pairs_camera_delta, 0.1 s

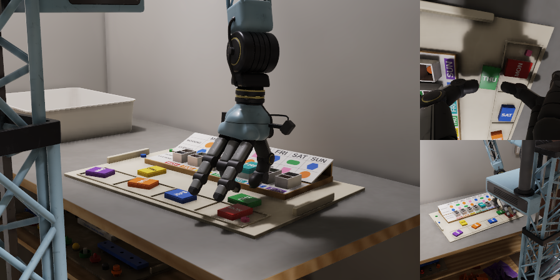R 71 99 1209, -5 99 16, -63 9 -77, 42, tips 0 -34 158, 30 124 157, 0 31 160, -30 125 157. Camera 1199, 0 -98 -22

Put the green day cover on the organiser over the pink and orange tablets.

position x=-1 y=+5 z=-1 rotation rx=+0.0 ry=+1.5 rz=+0.3 grip=-1 thumb thumb_x=+0 thumb_y=+0 thumb_z=+0 index index_x=+0 index_y=+0 index_z=+0 middle middle_x=+0 middle_y=+0 middle_z=+0 ring ring_x=+0 ring_y=+0 ring_z=+0
